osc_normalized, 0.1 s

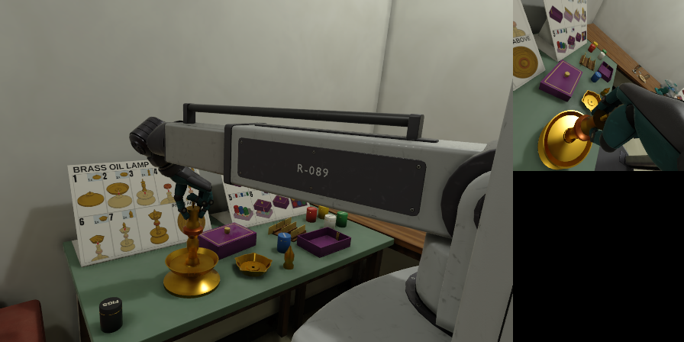R 654 132 197, 2 1 -100, 5 -100 -1, 20, tips 11 29 121, 24 64 123, 6 65 123, -8 28 64, -17 31 56. Base. Camera -84 381 493, 84 -49 -22, -49 -87 6

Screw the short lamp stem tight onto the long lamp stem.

[0.002, 0.000, 0.003, 0.010, -0.025, -0.234, 0.88, 0.000, 0.000, 0.000, 0.000, 0.000, 0.000, 0.000, 0.000, 0.000, 0.000, 0.000, 0.000, 0.000, 0.000, 0.000, 0.000, 0.000, 0.000]
